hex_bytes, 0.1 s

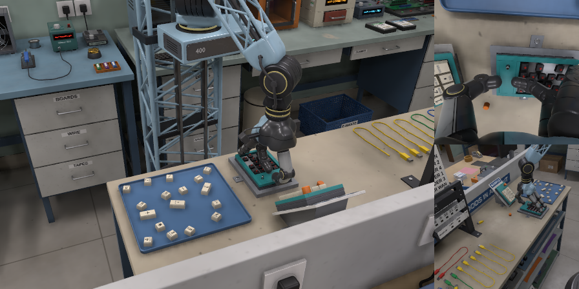R 151 654 859, 1 100 -3, -39 3 92, 17, tips 0 -21 158, 30 123 159, 0 19 159, -30 125 157. Camera 686, 1 55 84, 100 -1 0

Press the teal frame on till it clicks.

8007FE828800800800E4F80081E7F58007DA8268007E07F18007C1833
